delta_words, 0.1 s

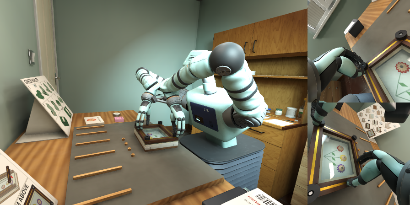R -35 238 671, -1 100 -1, -41 -1 -91, 61, tips 13 2 105, 20 75 105, 6 76 105. L 104 233 581, 1 100 0, -42 1 91, 12, tips 10 -27 104, 20 -56 106, 5 -47 104. Base. Camera 1131, 1 19 98, 100 -5 0

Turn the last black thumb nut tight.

R down 8 away 1 tipaway 1 tipright 1 open 1t499498500i500500500m501498502 L left 3 down 1 tipaway 0 open 6t500505500i500496500m500492500 B500500500
